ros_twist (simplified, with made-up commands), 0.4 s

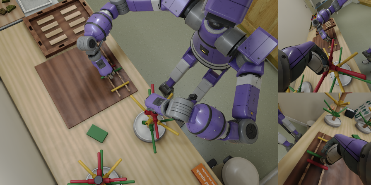R 422 -279 52, -28 -7 -96, 20 97 -12, 14, tips 15 32 124, 23 61 125, 6 62 126, -10 40 66. L 466 67 259, -4 6 -100, -10 99 6, 21, tips 14 -28 123, 24 -62 125, 8 -66 126, -10 -43 56. Base. Camera 817 237 1266, -32 -25 -92, -72 69 6

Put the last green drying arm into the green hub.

right_twist: {linear: {x: -0.003, y: 0.001, z: -0.026}, angular: {x: 0.00, y: 0.00, z: 0.00}}
right_gripper: {position: 0.014}
right_thumb: {thumb_x: 0.000, thumb_y: 0.000, thumb_z: 0.000}
right_index: {index_x: 0.000, index_y: 0.000, index_z: 0.000}
right_middle: {middle_x: 0.000, middle_y: 0.000, middle_z: 0.000}
right_ring: {ring_x: 0.000, ring_y: 0.000, ring_z: 0.000}
left_twist: {linear: {x: 0.000, y: -0.001, z: -0.001}, angular: {x: 0.00, y: 0.00, z: 0.00}}
left_gripper: {position: 0.007}
left_thumb: {thumb_x: -0.007, thumb_y: 0.068, thumb_z: 0.037}
left_index: {index_x: 0.005, index_y: -0.032, index_z: 0.014}
left_middle: {middle_x: 0.004, middle_y: -0.037, middle_z: 0.020}
left_ring: {ring_x: 0.000, ring_y: 0.000, ring_z: 0.000}
cmd_vel: {linear: {x: 0.000, y: 0.000}, angular: {z: 0.000}}
